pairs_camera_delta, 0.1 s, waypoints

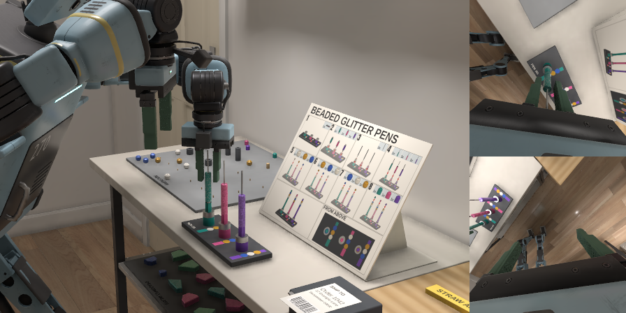R -132 -42 1219, 0 95 30, -11 30 -95, 110. L -60 44 1615, 0 96 29, 97 6 -22, 25. Base. Camera 1454, 0 -96 -30

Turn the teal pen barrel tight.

R: position x=+0 y=+0 z=+1 rotation rx=-0.1 ry=+0.0 rz=+0.2 | L: position x=+0 y=+1 z=+0 rotation rx=+0.0 ry=+0.2 rz=+0.1 | base forward=-1 left=+0 turn_left=+0.0
